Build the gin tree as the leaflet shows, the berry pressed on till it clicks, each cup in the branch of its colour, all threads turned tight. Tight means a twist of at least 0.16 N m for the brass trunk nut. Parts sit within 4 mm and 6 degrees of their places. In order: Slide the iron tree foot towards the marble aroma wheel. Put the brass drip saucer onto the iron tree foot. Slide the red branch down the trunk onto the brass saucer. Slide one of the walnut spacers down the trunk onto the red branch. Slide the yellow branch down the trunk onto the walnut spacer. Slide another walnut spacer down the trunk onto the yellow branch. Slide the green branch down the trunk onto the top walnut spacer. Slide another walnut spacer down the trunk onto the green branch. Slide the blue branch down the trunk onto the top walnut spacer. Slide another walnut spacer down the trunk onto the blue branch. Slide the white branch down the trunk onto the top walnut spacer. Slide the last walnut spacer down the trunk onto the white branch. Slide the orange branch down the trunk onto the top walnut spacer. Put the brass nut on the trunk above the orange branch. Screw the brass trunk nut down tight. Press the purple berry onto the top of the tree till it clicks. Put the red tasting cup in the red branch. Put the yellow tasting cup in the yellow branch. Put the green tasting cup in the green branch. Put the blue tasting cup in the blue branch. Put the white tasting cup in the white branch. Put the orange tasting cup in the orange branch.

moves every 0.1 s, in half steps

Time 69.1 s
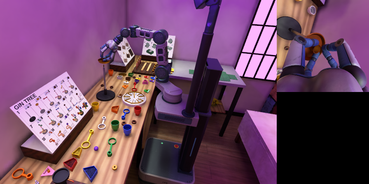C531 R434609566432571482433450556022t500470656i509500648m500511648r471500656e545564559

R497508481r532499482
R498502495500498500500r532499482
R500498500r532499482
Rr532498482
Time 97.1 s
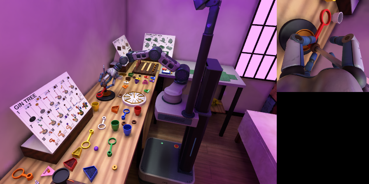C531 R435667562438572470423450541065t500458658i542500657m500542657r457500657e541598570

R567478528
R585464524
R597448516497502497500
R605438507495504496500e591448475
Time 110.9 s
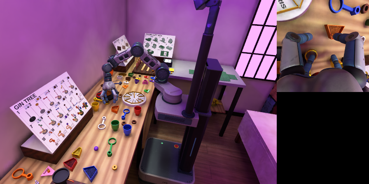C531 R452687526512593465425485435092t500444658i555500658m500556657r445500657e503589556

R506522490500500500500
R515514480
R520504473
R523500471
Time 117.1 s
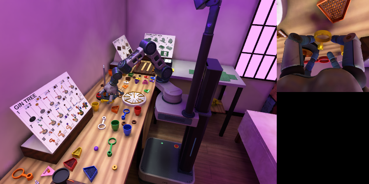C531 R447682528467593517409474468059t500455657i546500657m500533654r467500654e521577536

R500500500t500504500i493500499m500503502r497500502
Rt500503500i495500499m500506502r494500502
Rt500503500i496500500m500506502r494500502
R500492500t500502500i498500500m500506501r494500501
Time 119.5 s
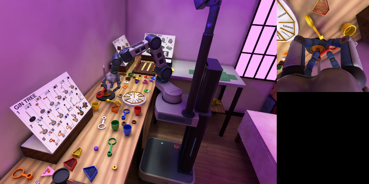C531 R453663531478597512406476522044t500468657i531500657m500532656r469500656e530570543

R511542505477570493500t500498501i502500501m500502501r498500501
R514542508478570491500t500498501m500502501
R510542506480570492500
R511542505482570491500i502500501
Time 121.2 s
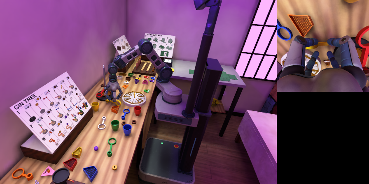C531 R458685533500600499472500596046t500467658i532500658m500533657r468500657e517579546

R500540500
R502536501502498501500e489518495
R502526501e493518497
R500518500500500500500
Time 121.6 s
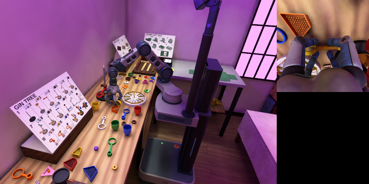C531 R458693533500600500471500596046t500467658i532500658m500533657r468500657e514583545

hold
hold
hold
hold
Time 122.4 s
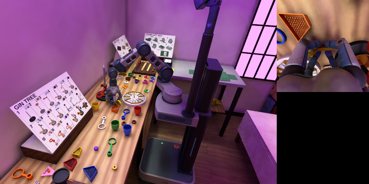C531 R458693533500600500471500596022t500480658i520500657m500522657r478500657e513583545

Ri495500500m500495500r505500500
Rt500504498i494500497m500494497r506500497
Rt500513494i481500490m500481490r520500490
Rt500520488i471500481m500470481r530500481
hold
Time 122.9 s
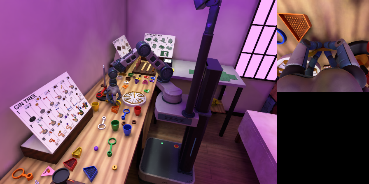C531 R458693533500600500471500596016t500483656i517500656m500518656r482500656e513583545

Ri474500483m500473483
Ri473500482m500472482r529500481
Rt500520488i471500480m500470480r531500479
Ri470500479m500469479
R500498500t500521488i469500479m500468479r532500478
R500490500
R500476500
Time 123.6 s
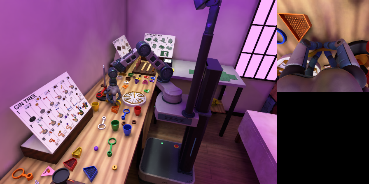C531 R458693533500600500471500596015t500484656i516500656m500518656r482500656e514583545

R502456501
R503438499
R507426499
R512422496
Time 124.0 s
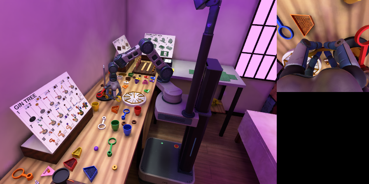C531 R459681533500600500471500596015t500484656i516500656m500518656r482500656e519578546

R517422496
R519426495
R515444495t500520488i470500480m500469479
R510462498
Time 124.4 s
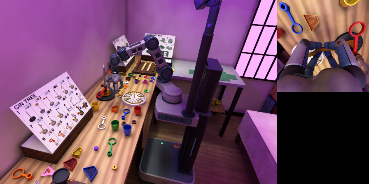C531 R463666532499600500471500596015t500484656i516500656m500518656r482500656e527572547

R504482500
hold
R500500500
hold
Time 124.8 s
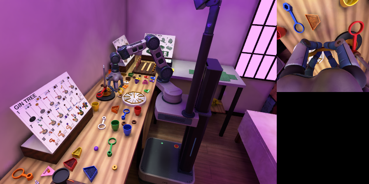C531 R463663532500600500471500596015t500484656i516500656m500518656r482500656e528571548

hold
R505500515
R510502532
R518506561500502500500
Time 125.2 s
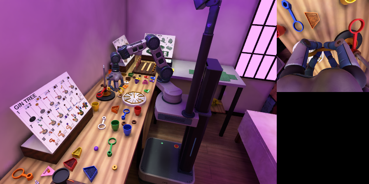C531 R464664535500600500471500596015t500484656i516500656m500518656r482500656e529571549

R521512586
R517514605500506500500
R510516612500508500500e515510541
R498518614500510500500
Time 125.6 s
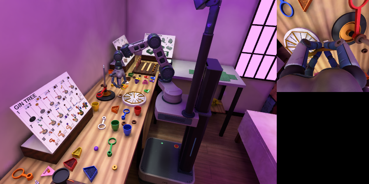C531 R467666555500600500475500597015t500484656i516500656m500518656r482500656e533572556

R492522614500512500500
R482524612502514501500
R476524611502514501500
R466524607502514501500
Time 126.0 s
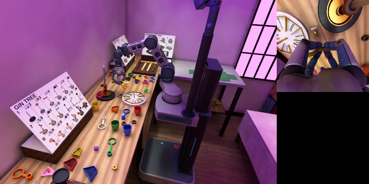C531 R464671579500600500484500599015t500484656i516500656m500518656r482500656e528576566

R459526604502516501500
R450528600502516501500
R444530598502516501500
R438532593502516501500e436572545
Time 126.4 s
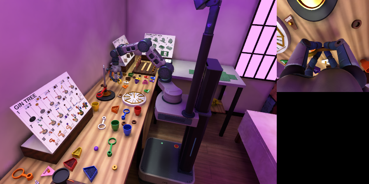C531 R455677601501600500496500600015t500484656i516500656m500518656r482500656e516586576

R432532586501516503500
R430532579501514503500r533499477
R432530569502512501500
R448522548502508501500
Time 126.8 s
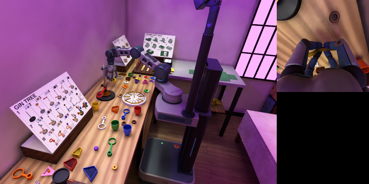C531 R443683617501600499505501600015t500484656i516500656m500518656r482500656e501604584

R464514529502506501500
R481504514
hold
hold
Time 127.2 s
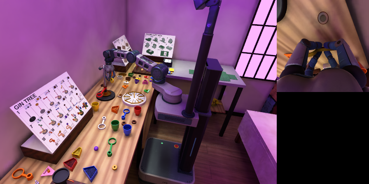C531 R436686623501600499509501600015t500484656i516500656m500518656r482500656e496612585

R501498498501500503500
R498500499
R500500500
hold
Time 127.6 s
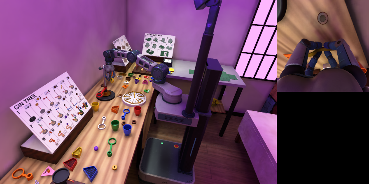C531 R436686623500600500509500600015t500484656i516500656m500518656r482500656e497611585

R500504500
R500514500
R501524498t500520489i470499480m499468479r533499477
R501528498
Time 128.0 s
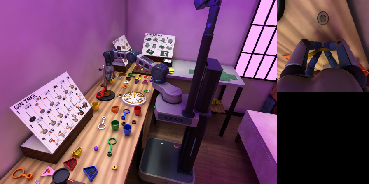C531 R436689623500600500509500600015t500484656i516500656m500518656r482500656e497612585

R500526500
R500520500
R498512499t500519489i470499480m499469479r532499477
Ri471499481m499469479r532499478
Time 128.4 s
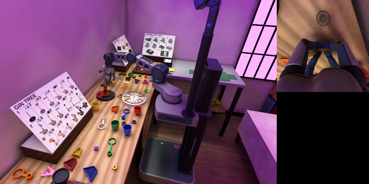C531 R436693623500600500509500600015t500484656i516500656m500518656r482500656e496614585

hold
Ri470499481m499469479r532499478
Ri470499480m499469479r532499477
Rt500515492i477499486m499476485r525499484
Rt500505498i492500496m500491496r509500496
Rt500499500i501500500m500501500r499500500
Rt500497500i503500500m500503500r497500500
Rt500495500i505500500m500505500r496500500
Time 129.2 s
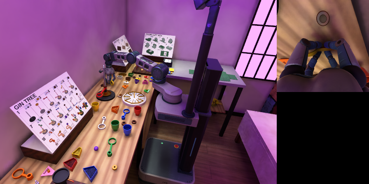C531 R436693623500600500509500600020t500481656i519500656m500520657r480500657e496614585

Rt500481500i518500500m500518500r482500500
Rt500477500i527500500m500527500r474500500
Rt500481500i520500500m500519500r480500500
Rt500491500i510500500m500508500r491500500
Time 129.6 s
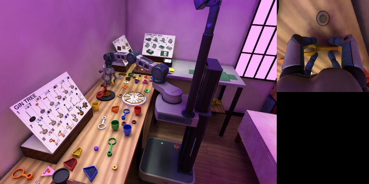C531 R436693623500600500509500600064t500459657i541500657m500542657r458500657e496614585

Rt500498501i502500501
R501498498
R504490495
R508478492
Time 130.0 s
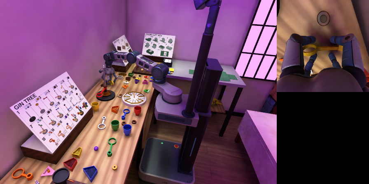C531 R436693622500600500509500600066t500457657i543500658m500543657r457500657e497613585

R511470489
R516468492
R519476501
R522488514e517492511
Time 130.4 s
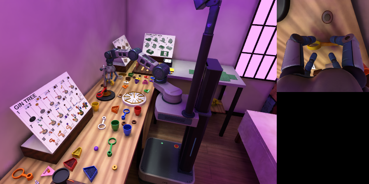C531 R439687621499600500509500600066t500457658i543500658m500542657r457500657e500606584

R525498519e520500515
R525500519
R521500517
R514500512
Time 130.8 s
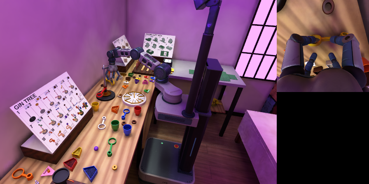C531 R444686625499600500509500600066t500457658i543500658m500542657r457500657e504605587

R510500508
hold
hold
hold
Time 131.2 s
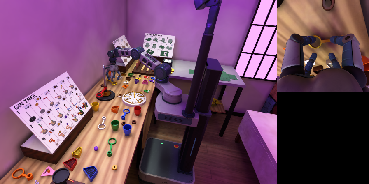C531 R445686626500600500509500600066t500457658i543500658m500542657r457500657e505605588

hold
hold
hold
R506498485501494498500
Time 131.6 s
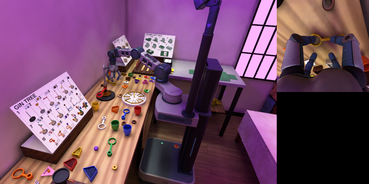C531 R445686626500600500509500600066t500457658i543500658m500542657r457500657e505605588

R511498472501488498500
R513496464500486500500
R513498469500488500500
R508498480
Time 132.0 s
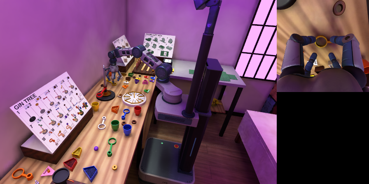C531 R448686620500600500500500600066t500457658i543500658m500542657r457500657e507600585

hold
hold
hold
R498512499
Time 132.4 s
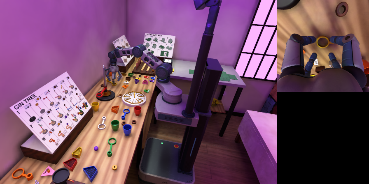C531 R448686619500600500499500600066t500457658i543500658m500542657r457500657e508599584

R499526497
R498538499
R500542500
R500536500
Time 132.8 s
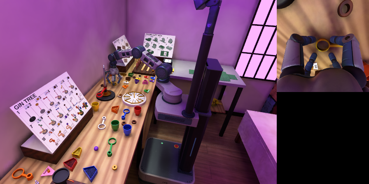C531 R448693619501600500499500600066t500457658i543500658m500542657r457500657e506602585

R500522500
R500510500499500502500
hold
hold
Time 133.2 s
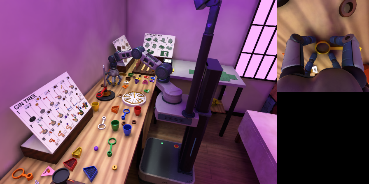C531 R448695618500600500499500600066t500457657i542500657m500542657r457500657e506603585

Rt500506500i494500500m500495500r505500500
Rt500512500i488500500m500489500r511500500
hold
Rt500505499i492500498m500494499r507500499
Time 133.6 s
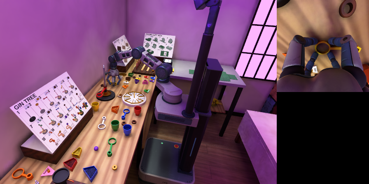C531 R448695618499600500499500600049t500467658i534500658m500535657r465500657e506603585

Rt500513494i479500491m500480492r521500492
Rt500521490i469500484m500468484r532500484
R500500500t500523490i467500483m500466483r534500483
R500490500t500522490m500466482r534500482
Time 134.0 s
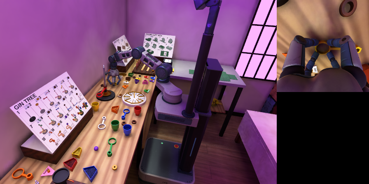C531 R448696619500600500499500600044t500469656i531500656m500532656r468500656e506603585

R501474498i467500483m500466482
R503446493
R508422486
R520408467e537446479
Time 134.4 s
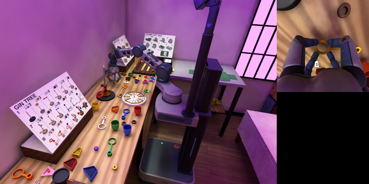C531 R449686617500600500499500600044t500469656i530500656m500532656r468500656e509597583

R531404450
R539404438
R536406433
R531408431
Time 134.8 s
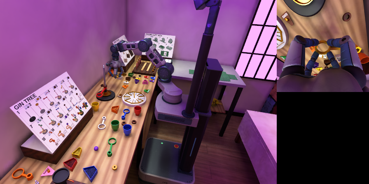C531 R456666605499600500499500600044t500469656i530500656m500532656r468500656e520583576

R525408428
R518408425
R511410422
R504410422
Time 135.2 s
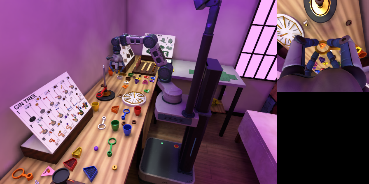C531 R460646589499600500499500600044t500469656i530500656m500532656r468500656e529574567

R499410419
R494414415e501488470
R490418414e492494473
R488426408e484498470
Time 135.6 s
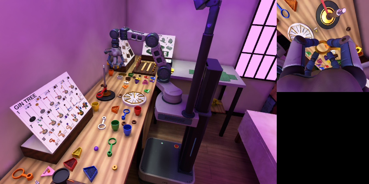C531 R459628572499600500499500600044t500469656i530500656m500532656r468500656e530570560

R484436403
R482452397
R482468402
R486486425
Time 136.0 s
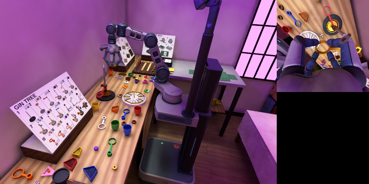C531 R456617551500600500499500600044t500469656i530500656m500532656r468500656e526569552

R491496453i468500483m499465482r534500482
R496500479m499465482
R499500493m499465481
Rm499466481
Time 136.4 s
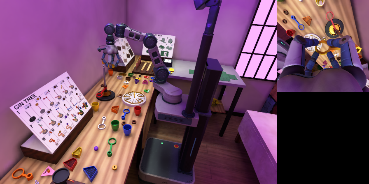C531 R454617545500600500499500600044t500469656i530500656m500532656r468500656e524569550

R500500500500500500500m499465481
Rm499465481
Rm499465481
R500504500m499465481
R501514498m499465481
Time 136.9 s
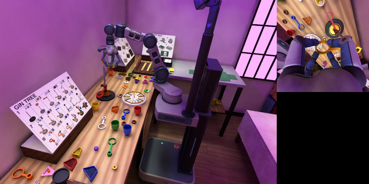C531 R454617545500600500499500600044t500469656i530500656m500532656r468500656e524569550

R501526498500502500500m498465481
R500538500m498465481
R500540500m498465481
R500534500m498465481e503510503
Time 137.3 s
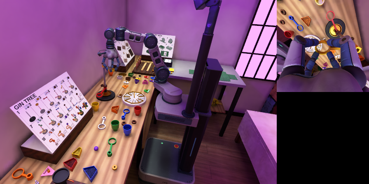C531 R454624545500600500500500600044t500469656i530500656m500532656r468500656e525570550

R500526500m498465481
R499520502t500521491m498465481
R500514500m498465481
Rm498466481e497518503
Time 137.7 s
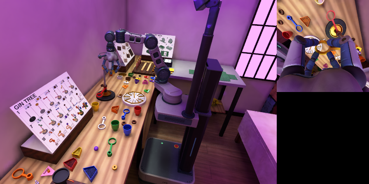C531 R455629545500600500500500600044t500469656i530500656m500532656r468500656e526571550

Rm498465481e496518500
Rm498465481e496516500
Rm498465481e496516500
Rm498465481
Ri468500484m498465481r535500481
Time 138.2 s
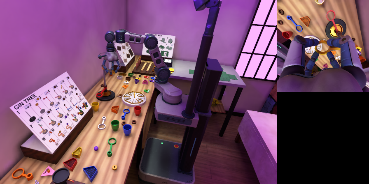C531 R455629545500600500500500600044t500469656i530500656m500532656r468500656e526571551

R500502500m498465481e501490503
R500516500m498465481
R499532502m498465481
R499552502m498465481
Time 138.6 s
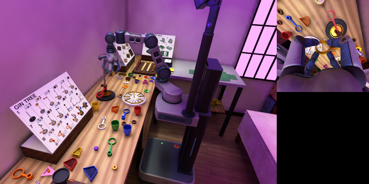C531 R455633545500600500500500600044t500469656i530500656m500532656r468500656e526570551

R499562502m498465481
R499570502m498465481
R499570502m498465481
R500570500m498465481
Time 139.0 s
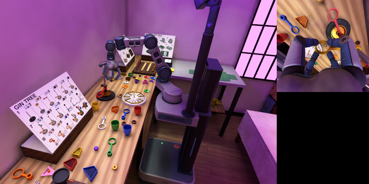C531 R454647545500600500500500600044t500469656i530500656m500532656r468500656e525572551

R499570502m497465481
R499570502m497465481
R500566500m497465481
R499552502m497465481
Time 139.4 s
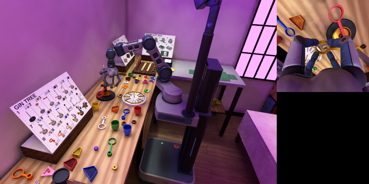C531 R455662545500600500500500600044t500469656i530500656m500532656r468500656e522574551

R499536502m497465481
R500524500m497465481
R500516500m497465481
R499508502m497465481
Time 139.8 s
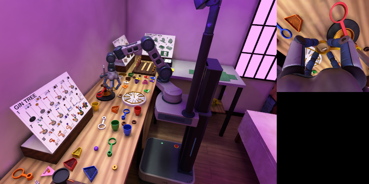C531 R454668545500600500500500600044t500469656i530500656m500532656r468500656e521575551

Rm497465481
Rm497465481
Rm497465481
Rm497465481
Rt500511496i483500493m498481492r519500492
Rt500499500i499500500m500499500r499500500
Rt500498500i502500500m500502500r498500500
Rt500496500i504500500m500504500r496500500
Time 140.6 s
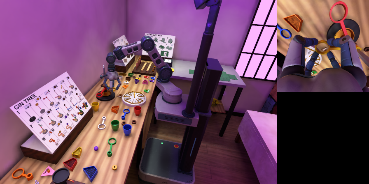C531 R454668545500600500500500600048t500466656i532500657m500534657r465500657e521575551

R500502500t500493500i509500500m500508500r493500500
Rt500491500i510500500m500509500r491500500
Rt500494501i507500501m500506501r495500501
hold
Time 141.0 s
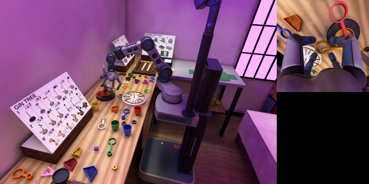C531 R454668545500600500500500600065t500458657i541500657m500542657r457500657e521575551

R500490500
R500476500i501500500
R509462515502500505500
R525450539507500514500
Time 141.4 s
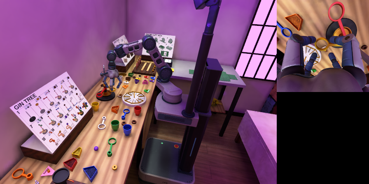C531 R455663547497600501500499600065t500458657i542500657m500542657r458500657e523574552

R538456570510498524500
R542478593514494530500
R534500607515490528500
R521514612516484524500e561500530
